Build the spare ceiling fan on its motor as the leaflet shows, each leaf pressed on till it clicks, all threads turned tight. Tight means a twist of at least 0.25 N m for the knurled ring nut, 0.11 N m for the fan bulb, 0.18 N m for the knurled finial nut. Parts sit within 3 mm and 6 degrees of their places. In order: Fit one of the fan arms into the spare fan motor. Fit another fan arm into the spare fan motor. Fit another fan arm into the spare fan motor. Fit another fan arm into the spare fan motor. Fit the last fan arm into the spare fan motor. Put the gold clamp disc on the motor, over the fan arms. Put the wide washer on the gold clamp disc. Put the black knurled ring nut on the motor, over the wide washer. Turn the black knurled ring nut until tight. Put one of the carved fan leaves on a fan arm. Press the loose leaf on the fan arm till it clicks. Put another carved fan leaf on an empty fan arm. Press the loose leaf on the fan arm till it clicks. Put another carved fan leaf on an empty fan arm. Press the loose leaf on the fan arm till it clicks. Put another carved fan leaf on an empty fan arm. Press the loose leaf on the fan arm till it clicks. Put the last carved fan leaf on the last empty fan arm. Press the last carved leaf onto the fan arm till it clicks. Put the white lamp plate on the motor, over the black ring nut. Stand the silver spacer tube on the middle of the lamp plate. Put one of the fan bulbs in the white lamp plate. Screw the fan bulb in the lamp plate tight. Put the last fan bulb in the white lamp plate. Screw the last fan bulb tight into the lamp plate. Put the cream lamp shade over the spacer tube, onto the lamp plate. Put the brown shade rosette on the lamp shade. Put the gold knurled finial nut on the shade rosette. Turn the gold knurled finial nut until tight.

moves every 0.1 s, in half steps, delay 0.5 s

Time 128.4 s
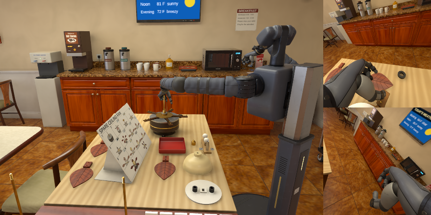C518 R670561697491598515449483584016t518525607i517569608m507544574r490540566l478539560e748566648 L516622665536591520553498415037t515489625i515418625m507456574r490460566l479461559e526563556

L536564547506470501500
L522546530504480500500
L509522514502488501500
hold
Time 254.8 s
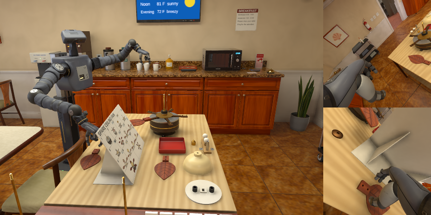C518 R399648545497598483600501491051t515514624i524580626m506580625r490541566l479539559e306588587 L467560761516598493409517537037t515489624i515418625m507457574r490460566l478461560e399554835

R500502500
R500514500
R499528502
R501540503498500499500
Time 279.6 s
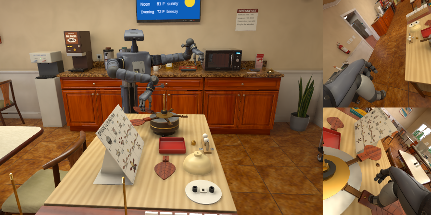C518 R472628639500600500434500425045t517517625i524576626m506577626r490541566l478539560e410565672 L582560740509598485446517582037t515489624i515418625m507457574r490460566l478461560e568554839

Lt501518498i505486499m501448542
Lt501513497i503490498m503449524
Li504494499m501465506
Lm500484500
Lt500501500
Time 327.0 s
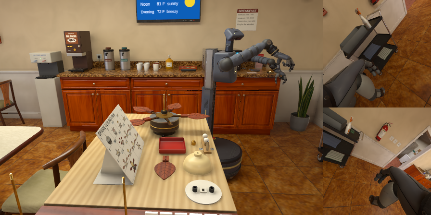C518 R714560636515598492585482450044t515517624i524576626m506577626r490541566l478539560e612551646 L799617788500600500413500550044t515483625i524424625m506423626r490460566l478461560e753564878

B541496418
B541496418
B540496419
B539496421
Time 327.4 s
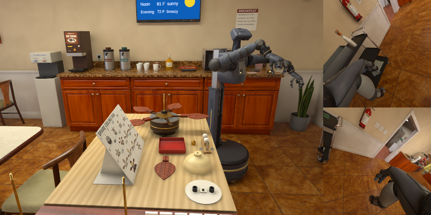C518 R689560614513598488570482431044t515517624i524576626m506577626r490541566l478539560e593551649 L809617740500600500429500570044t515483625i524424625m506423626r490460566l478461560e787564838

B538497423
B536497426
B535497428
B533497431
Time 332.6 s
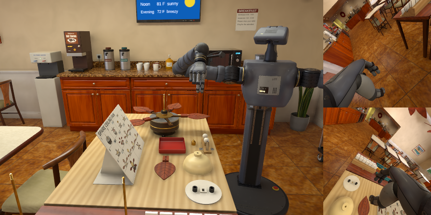C518 R542560510495598483471482406044t515517624i524576626m506577626r490541566l478539560e528551611 L709617462500600500528500596044t515483625i524424625m506423626r490460566l478461560e786564528

R499500502 L499500502500502500500 B500501420
B501501419
B501501417
B501502416
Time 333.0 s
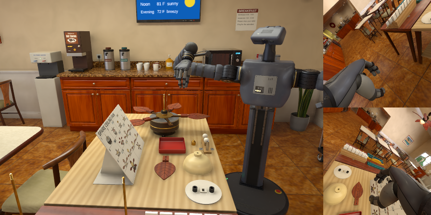C518 R526560537492598484453482413044t515517624i524576626m506577626r490541566l478539560e532551638 L681617457500600500546500589044t515483625i524424625m506423626r490460566l478461560e768564506

B501502415
L500498500 B501502415
B501502416
B501502418
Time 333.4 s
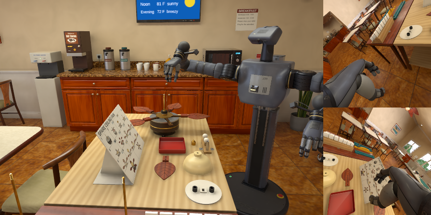C518 R513560573489598486434482427044t515517624i524576626m506577626r490541566l478539560e543551670 L645617459500600500567500574044t515483625i524424625m506423626r490460566l478461560e742564486

B501502419
B501502422
B501502425
B501502429
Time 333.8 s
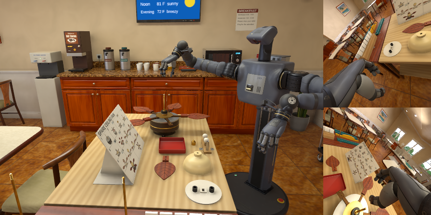C518 R510560614486598490418482446044t515517624i524576626m506577626r490541566l478539560e563551700 L608617470500600500583500555044t515483625i524424625m506423626r490460566l478461560e708564471

B502502433
B502502438
R499500497 B502502442
B502502448
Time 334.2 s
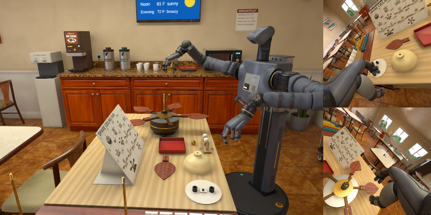C518 R516560653484598494407482468044t515517624i524576626m506577626r490541566l478539560e589551723 L576617489500600500594500533044t515483625i524424625m506423626r490460566l478461560e674564466

L503500499 B502502454
B501502459
R499498497 B501502465
L501500498 B501502473
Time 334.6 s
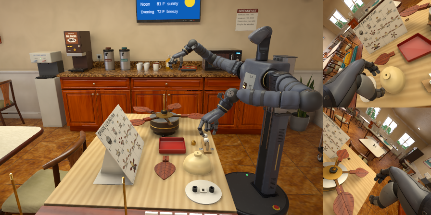C518 R529560683483598497402482487044t515517624i524576626m506577626r490541566l478539560e615551737 L554617511500600500599500513044t515483625i524424625m506423626r490460566l478461560e646564468

B501502480
R499500497 B501502487
R499500497 L502500496500498500500 B501502493
hold
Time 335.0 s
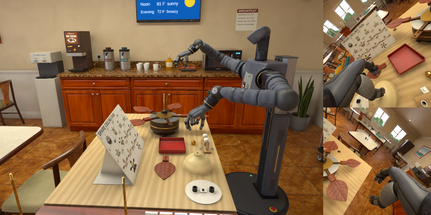C518 R541560702482598500402482502044t515517624i524576626m506577626r490541566l478539560e634551744 L542617529500600500600500499044t515483625i524424625m506423626r490460566l478461560e626564473

hold
R500500500
hold
hold
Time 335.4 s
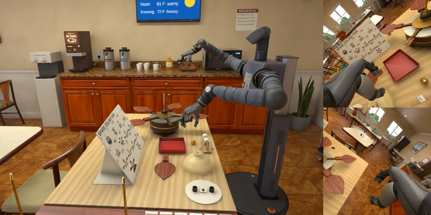C518 R547560710482598501402482508044t515517624i524576626m506577626r490541566l478539560e643551746 L537617537500600500600500492044t515483625i524424625m506423626r490460566l478461560e617564476

L481518492t500503500i500497500m500497500 B500500500
L459536483
L439554474
L427566470
L424570468
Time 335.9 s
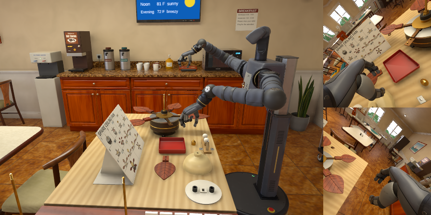C518 R548560711482598501402482508044t515517624i524576626m506577626r490541566l478539560e643551746 L537617537500600500600500493044t515483625i524424625m506423626r490460566l478461560e617564476

L423568466
L423568466
L426568469
L439556474e458518532
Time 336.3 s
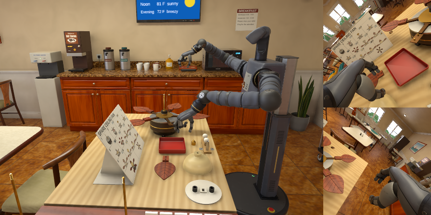C518 R548560711482598501402482508044t515517624i524576626m506577626r490541566l478539560e643551746 L527626533501600500600499493049t515485625i524421625m506421626r490460566l478461560e613566478

L456538481
L476516490
hold
L500500500
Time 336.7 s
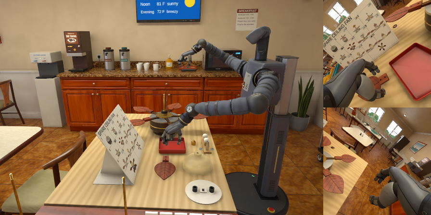C518 R548560711482598501402482509044t515517624i524576626m506577626r490541566l478539560e643551746 L510641526501600500600499492050t515485625i524421625m506421626r490460566l478461560e603571484

hold
hold
hold
L501514498
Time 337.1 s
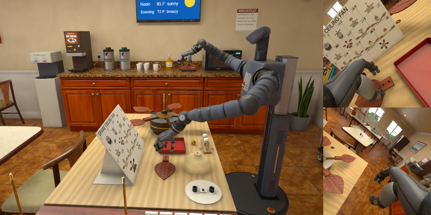C518 R547560711482598501402482508044t515517624i524576626m506577626r490541566l478539560e643551746 L502648523501600500600499492050t515485625i524421625m506421626r490460566l478461560e596574489

L501530498
L500544500
L500548500
L502542501
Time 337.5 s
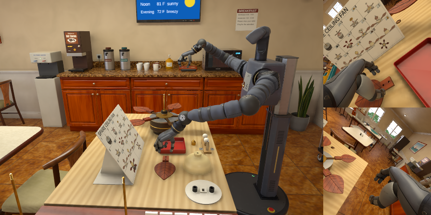C518 R547560711482598501402482508044t515517624i524576626m506577626r490541566l478539560e643551746 L502648523500600500600500493050t515485625i524421625m506421626r490460566l478461560e596574489

L502530501
L500514500
L500504500
hold
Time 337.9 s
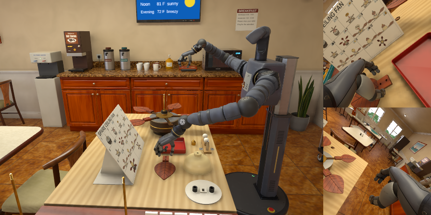C518 R548560711482598501402482508044t515517624i524576626m506577626r490541566l478539560e643551746 L502655523500600500600500493050t515485625i524421625m506421626r490460566l478461560e595577490

hold
Lt500495500i500504500m500505500
Lt500494500i500505500
Lt500494500i500505500m500506500
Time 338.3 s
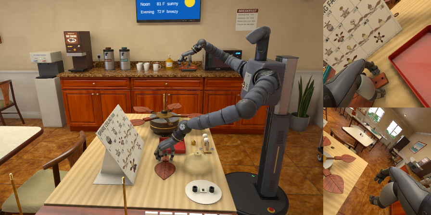C518 R548560711482598501402482508044t515517624i524576626m506577626r490541566l478539560e643551746 L502660523500600500600500493050t515485625i524421625m506421626r490460566l478461560e594580492

Lt500495500i500505500m500506500
Lt500495500i500505500m500506500
Lt500495500i500505500m500506500
Lt500500499i500505500m501503500
Lt500494499i500503500m500503499
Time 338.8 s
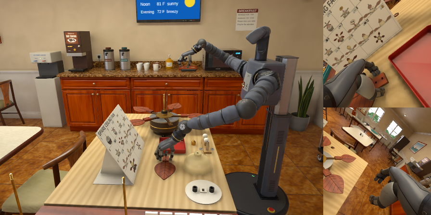C518 R548560711482598501402482508044t515517624i524576626m506577626r490541566l478539560e643551746 L502661523500600500600500493041t515481625i524425626m506425626r490460566l478461560e594580492

Lt501481495i499507498m500508497r500500498l500499498
Lt503470490i498512496m499513494r500500497l501500497
Lt503468488i498514495m499515493r500500497l501499497
Li498515495m499516494r500500497l501499497
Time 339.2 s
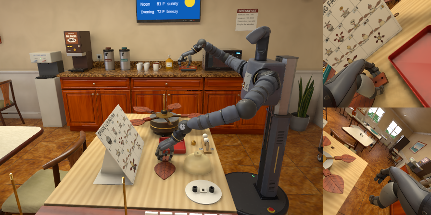C518 R548560711482598501402482508044t515517624i524576626m506577626r490541566l478539560e643551746 L502661523500600500600500493032t515477625i524431626m506431626r490460566l478461560e594580492

Lt503469489i498516495r500500497
Lr500500497l500500498
Lr500500497l500500498
L500494500
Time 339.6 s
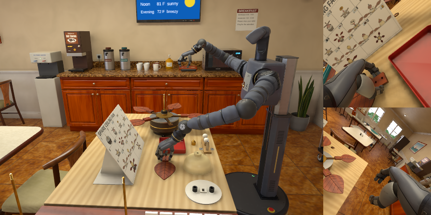C518 R548560711482598501402482508044t515517624i524576626m506577626r490541566l478539560e643551746 L502661523500600500600500493028t515475624i524432625m506432625r490460563l479461557e594580492

L500468500r500499498l500499498
L500436500500498500500
L501406503500494500500e509460482
L502388508500488500500t502469489r499499499l500499499e509452482
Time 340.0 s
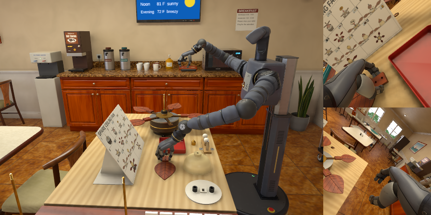C518 R548560711482598501402482508044t515517624i524576626m506577626r490541566l478539560e643551746 L502661523500600500600500493028t515475624i523432625m505432625r490460560l479460554e594580492

L503386529498488499500
L508398554498488499500
L511428585498488499500r500499499
L514460610498488499500
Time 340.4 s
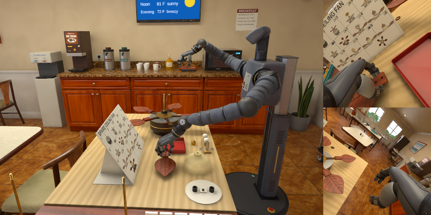C518 R547560711482598501402482508044t515517624i524576626m506577626r490541566l478539560e643551746 L502651523500600500600500494028t516475624i523432625m505432626r490459558l479459552e596577490

L515484621498488499500e447498549
L515494621498488499500e446498555
L517500622498488499500e443504565
L517500622498488499500e443508574
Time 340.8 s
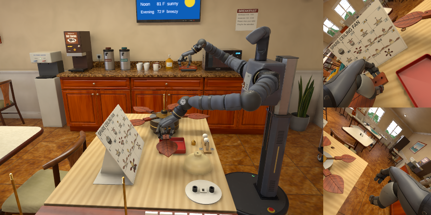C518 R548560711482598501402482508044t515517624i524576626m506577626r490541566l478539560e643551746 L504628531500600499600500503028t515475624i523432625m505432626r490458557l478458551e596569488

L517500622497488501500e441504584
L518502616498488499500e448506588
L514508589498492499500e462506571
L508512557500496500500
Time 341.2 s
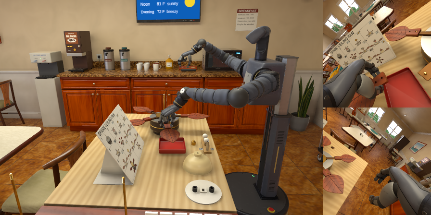C518 R547560711483598501402482509044t515517624i524576626m506577626r490541566l478539560e643550746 L507625556500600498599500512028t515475624i523432625m505432626r490458556l478458551e586568497

L505510525500498500500
L501500507
hold
hold
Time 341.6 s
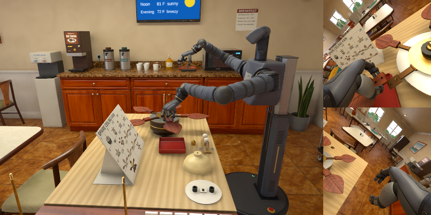C518 R547560711482598501402482508044t515517624i524576626m506577626r490541566l478539560e643551746 L511625582501600497598500521028t515475624i523432625m505432626r490458556l478458551e574569515

L503504504497500501500
L506506506495502502500
hold
hold
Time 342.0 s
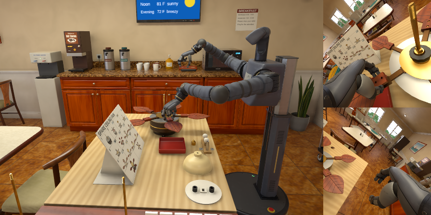C518 R547560711482598501402482508044t515517624i524576626m506577626r490541566l478539560e643551746 L511627587501600497597500523028t515475624i523432625m505432626r490458556l478458551e571570521

L501500498
hold
hold
L502502501500498500500
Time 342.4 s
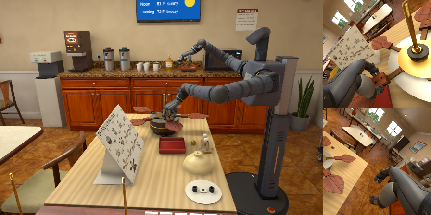C518 R547560711482598501402482508044t515517624i524576626m506577626r490541566l478539560e643551746 L512628588500600495598501522028t515475624i523432625m505432626r490458556l478458551e571571522

L502504501
L502508501
L501508498
L501508498
L502508496
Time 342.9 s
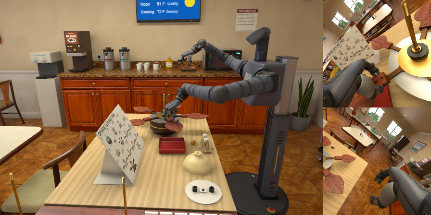C518 R547560711482598501402482508044t515517624i524576626m506577626r490541566l478539560e643551746 L512628587500600495598501522028t515475624i523432625m505432626r490458556l478458551e571571522

L501510498
L501510498
L501508498
hold
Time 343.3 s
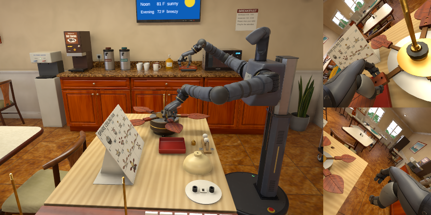C518 R547560711482598501402482508044t515517624i524576626m506577626r490541566l478539560e643551746 L512630587500600495597501523028t515475624i523432625m505432626r490458556l478458551e571571522

hold
L496500498
L495500497500502500500
hold
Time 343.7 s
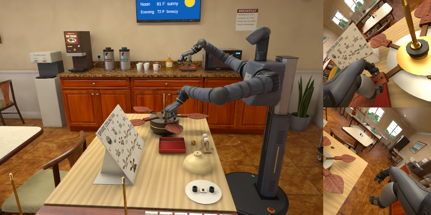C518 R547560711482598501402482508044t515517624i524576626m506577626r490541566l478539560e643551746 L512632587500600495597501523028t515475624i523432625m505432626r490458556l478458551e571573522

hold
hold
L498502499t500484496i499508498m500508497
L500502500t500499500i500501500m500501500
Lt500501500i500498500m500499500
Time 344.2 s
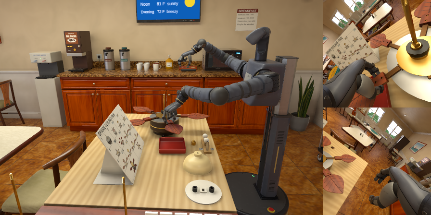C518 R548560711482598501402482509044t515517624i524576626m506577626r490541566l478539560e643551746 L512632587500600495598501522028t515475624i523432625m505432626r490458556l478458551e571573522

Lt500502500i500497500m500497500
L502498501t500503500i500496500m500496500
L500494500t500507500i500493500m500493500r500501502l500501501
L500484500t500506500i500496500r500501504l501502505
L498478499t500503500m501497499l500501503
L492480498r500501506l501502503
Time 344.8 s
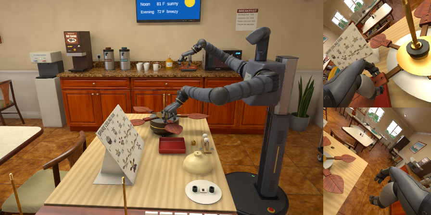C518 R548560711482598501402482508044t515517624i524576626m506577626r490541566l478539560e643551746 L512632587500600495598501522032t515477624i523430625m505430626r490458556l478458551e571573522

L480488494l501502503
L466496491505498498500r500501505
L456500488512496499500r500500502l500500502
L472502489r500500501
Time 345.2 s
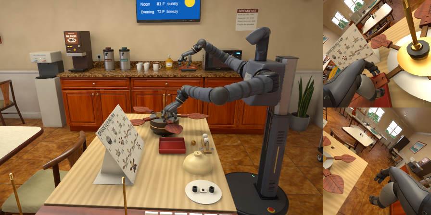C518 R547560711482598501402482508044t515517624i524576626m506577626r490541566l478539560e643551746 L512630587500600495598501522045t515483624i523424625m505424626r490459559l479460554e571572522

L491502495r500500501l500500501
Ll500499501
hold
L500498500
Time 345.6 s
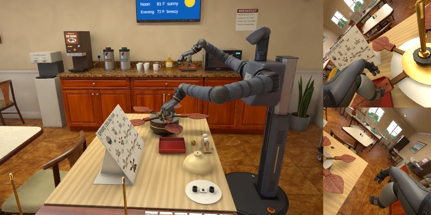C518 R548560711482598501402482508044t515517624i524576626m506577626r490541566l478539560e643551746 L507628586501600498597500523045t515483624i523424625m506423625r490460565l479462558e571571522

hold
L500504500e499492502
L500512500e498496504
L500516500e502508501
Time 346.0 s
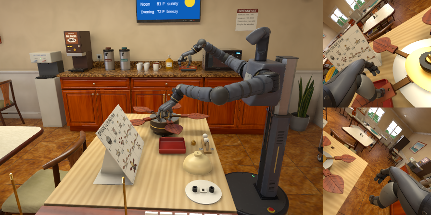C518 R548560711482598501402482508044t515517624i524576626m506577626r490541566l478539560e643551746 L504628585500600500597500524045t515483624i523424625m506423625r490460566l479461559e571572522

L503522499t500499500e503514499
L501528498e502512501
L501532498
L499534497
Lt502500501
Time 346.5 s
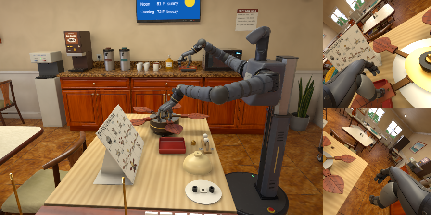C518 R548560711482598501402482508044t515517624i524576626m506577626r490541566l478539560e643551746 L504629585500600500597500524045t515484624i523424625m506423625r490460566l478461559e571571522

L500528496
L502524496t503499501
L500516496
L499508497
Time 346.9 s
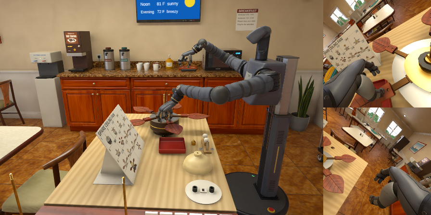C518 R548560711482598501402482508044t515517624i524576626m506577626r490541566l478539560e643550746 L504629586500600501597500523044t514483624i523424625m506423625r490460566l478461559e571572522

L501502498
L501494498
L501490498
L500492500
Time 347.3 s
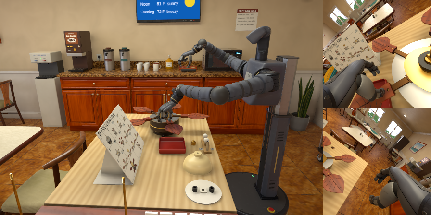C518 R548560711482598501402482509044t515517624i524576626m506577626r490541566l478539560e643551746 L504629586501600501597499523044t514483624i523424625m506423625r490460566l478461559e571572522

Lt499500500
hold
hold
L492488480502502501500t499509499i500492500m500492500
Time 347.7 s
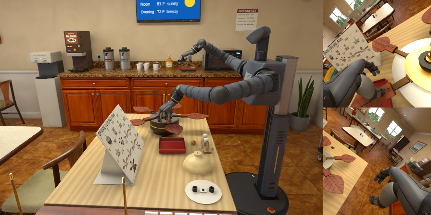C518 R547560711482598501402482508044t515517624i524576626m506577626r490541566l478539560e643551746 L504629585501600500597499523044t516482625i523424625m506423625r490460566l478461559e571572522

L482480454t500517499i500483500m500484500
L469488422506504501500t500523500i500477500m500477500e523490449
L459504399508506502500t500522499i500482500m500479500e529494441
L455512385508506502500
